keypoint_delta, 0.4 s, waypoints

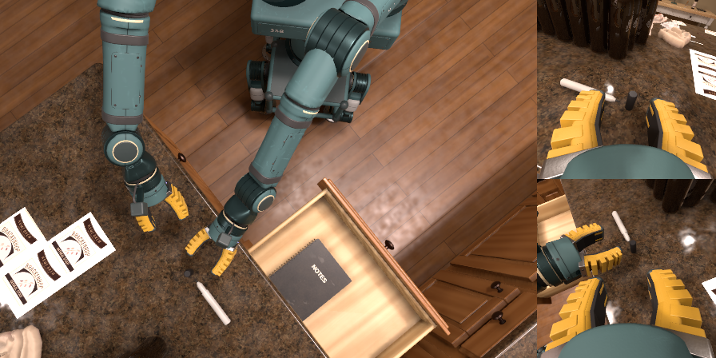R -211 908 22, 25 69 -67, -93 -1 -36, 47. L -136 980 -68, -58 36 -73, -79 0 62, 48. Camera 1972, 0 99 11, 100 0 0

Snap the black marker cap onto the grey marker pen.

R502503482490503497498504504 L470513492507499493501498500
